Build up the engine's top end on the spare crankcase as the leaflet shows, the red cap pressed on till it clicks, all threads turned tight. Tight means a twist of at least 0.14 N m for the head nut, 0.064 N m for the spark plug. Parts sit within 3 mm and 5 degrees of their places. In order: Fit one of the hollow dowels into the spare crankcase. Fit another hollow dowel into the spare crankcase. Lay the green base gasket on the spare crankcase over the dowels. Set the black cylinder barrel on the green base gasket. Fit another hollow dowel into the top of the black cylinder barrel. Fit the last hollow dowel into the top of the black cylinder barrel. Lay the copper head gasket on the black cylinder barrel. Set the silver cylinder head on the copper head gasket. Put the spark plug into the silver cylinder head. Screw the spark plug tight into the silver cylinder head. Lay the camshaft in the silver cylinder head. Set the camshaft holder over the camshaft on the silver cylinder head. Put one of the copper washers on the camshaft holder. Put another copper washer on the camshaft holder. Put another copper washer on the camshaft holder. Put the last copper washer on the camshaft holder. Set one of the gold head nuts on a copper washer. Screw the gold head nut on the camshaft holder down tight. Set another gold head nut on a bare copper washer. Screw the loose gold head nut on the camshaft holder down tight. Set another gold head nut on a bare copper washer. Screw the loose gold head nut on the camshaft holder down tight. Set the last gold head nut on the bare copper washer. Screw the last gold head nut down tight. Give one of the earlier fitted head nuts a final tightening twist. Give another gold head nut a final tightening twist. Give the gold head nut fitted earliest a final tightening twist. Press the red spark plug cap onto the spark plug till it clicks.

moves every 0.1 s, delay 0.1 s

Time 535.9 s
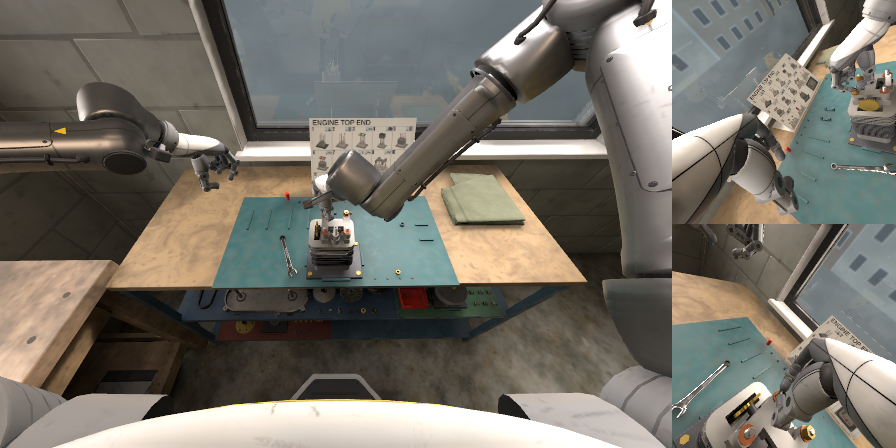C550 R491614358498600503470496595000t517537622i520557621m508548574r489544564e565505329 L427594364500600500442500419014t516470623i518428624m507453580r489456571e355525279 E500550

R501506498500525500500t501514495m499500497e470501502
R501506498500525500500t501515495m499500497r500501498
R501506497500525499500t501515495m499500497r500501499
R500506497500525499500t501515495m499500497
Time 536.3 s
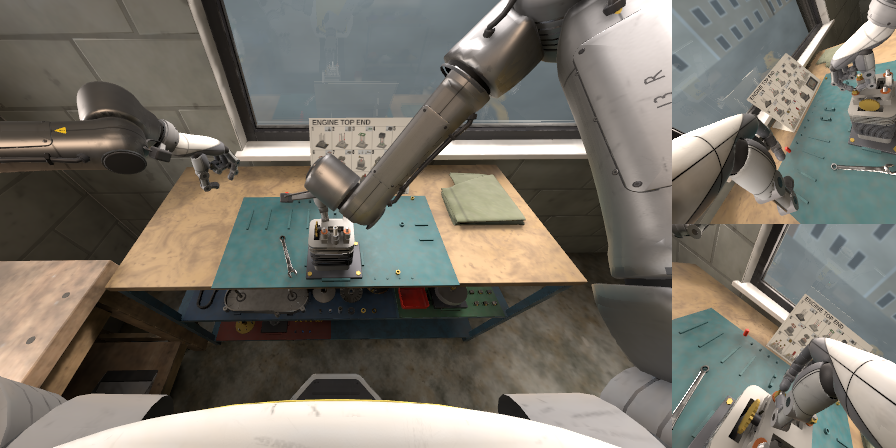C550 R491614358499600504505496600001t517537622i520558621m508549572r489546561e554504329 L427594364500600500442500419014t516470623i518428624m507453580r489456571e355524279 E500550

R500506498500525499500t501515495r500501499e472504500
R500506497499525500500t501515495e471505499
R500506497500525500500t501515495m499499498
R500505497500525499500t501515495
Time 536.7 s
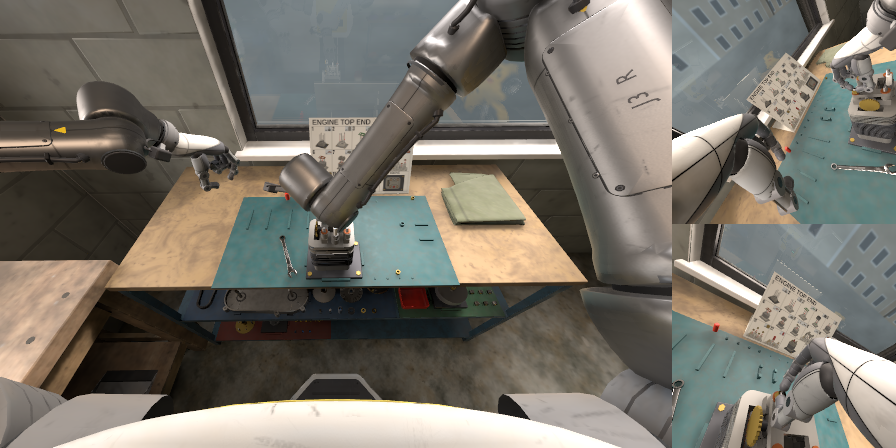C550 R491614358501600503540497591001t517537623i520558621m508550570r489547560e545504328 L427594364500600500442500419014t516470623i518428624m507453580r489456571e355524279 E500550

R500506497500525499500t501514495
R500506497500523500500t501514495
R500506497499515500500t501514495m499499498
Rt501514495
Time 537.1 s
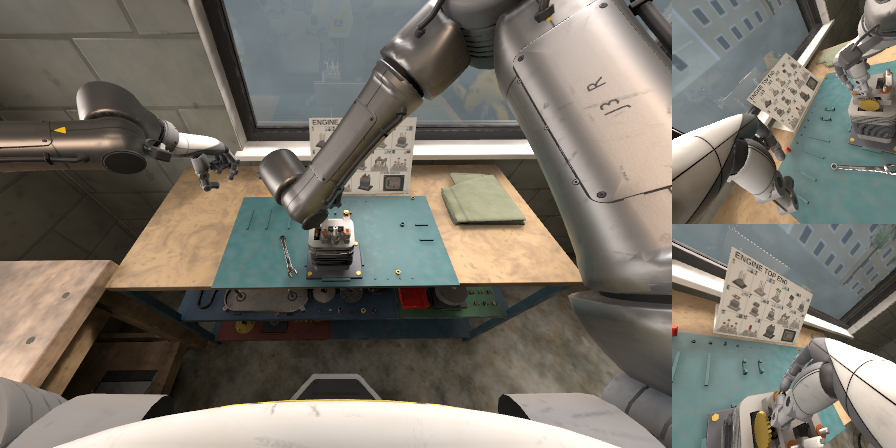C550 R492614358502600503568496573000t517537623i520558621m508550570r489547560e539506327 L428594364500600500442500419014t516470623i518428624m507453580r489456571e356524279 E500550

Rt501509496i500496498m499498501r500499503
Rt500501498i499505501m499497506r500497507
Rt499495500i498510503m499499507r500499508
Ri498511503m499500506r500498509
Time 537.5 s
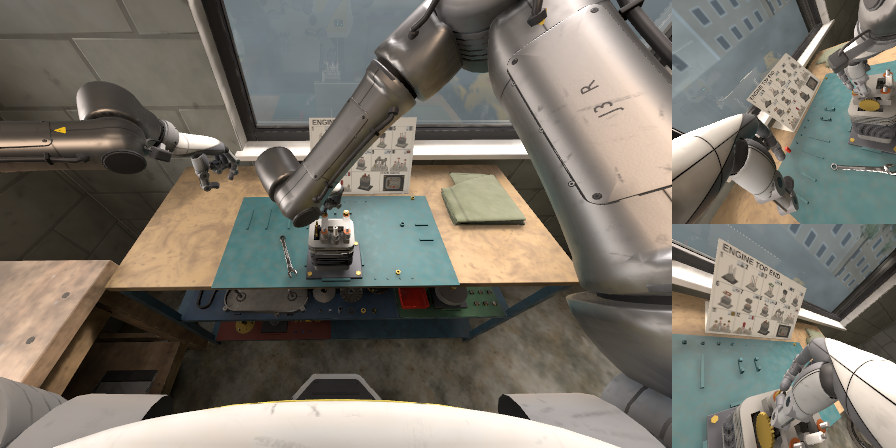C550 R491615357502600503570497572000t518538621i520560620m507547575r489544566e538506328 L428594364500600500442500419014t516470623i518428624m507453580r489456571e355524279 E500550

Ri497512504m499500506
Ri497512505
Ri497509505m500500502
Ri497510506m500500501
